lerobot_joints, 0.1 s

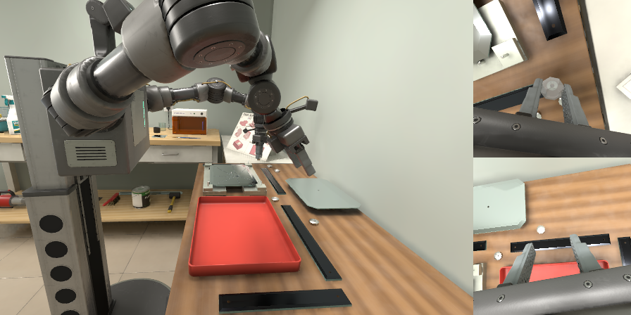R joints 119 48 -108 119 -72 -14 -20, 579 -309 204, 57 0 -82, 0 -100 0, 54. L joints 104 19 -131 53 -67 32 87, 670 321 66, -1 -1 -100, 64 77 -1, 30. Torso joints 669. Base. Camera 293 -803 366, 21 94 -26, 98 -21 4
{"right_j1.pos": 118.9, "right_j2.pos": 47.7, "right_j3.pos": -107.7, "right_j4.pos": 119.5, "right_j5.pos": -72.2, "right_j6.pos": -14.3, "right_j7.pos": -19.8, "right_grip.pos": 49, "left_j1.pos": 103.7, "left_j2.pos": 18.6, "left_j3.pos": -130.7, "left_j4.pos": 53.3, "left_j5.pos": -67.2, "left_j6.pos": 32.3, "left_j7.pos": 86.9, "left_grip.pos": 27, "t1.pos": 668.7, "forward.pos": 0.0, "left.pos": 0.0, "turn_left.pos": 0.0}

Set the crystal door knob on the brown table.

{"right_j1.pos": 119.0, "right_j2.pos": 47.8, "right_j3.pos": -107.7, "right_j4.pos": 119.6, "right_j5.pos": -72.2, "right_j6.pos": -14.3, "right_j7.pos": -19.7, "right_grip.pos": 49, "left_j1.pos": 100.0, "left_j2.pos": 17.8, "left_j3.pos": -131.1, "left_j4.pos": 49.8, "left_j5.pos": -65.2, "left_j6.pos": 31.5, "left_j7.pos": 86.6, "left_grip.pos": 18, "t1.pos": 668.8, "forward.pos": 0.0, "left.pos": 0.0, "turn_left.pos": 0.0}
